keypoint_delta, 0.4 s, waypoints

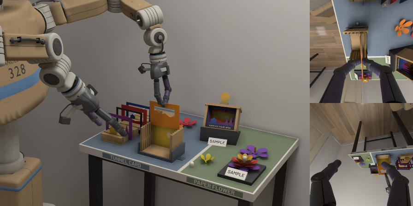R -110 541 1306, 54 77 34, -62 9 78, 102, tips 0 -60 146, 0 59 147. L 48 618 1727, 16 98 -13, 50 4 86, 0, tips 0 8 145, 0 -6 146. Base. Camera 807, 1 34 94, 100 -3 0

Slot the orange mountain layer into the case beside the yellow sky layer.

R500500500503500496498501503t500500500i500500500 L511533494488502505488502505t500490495i500515493 B500500500
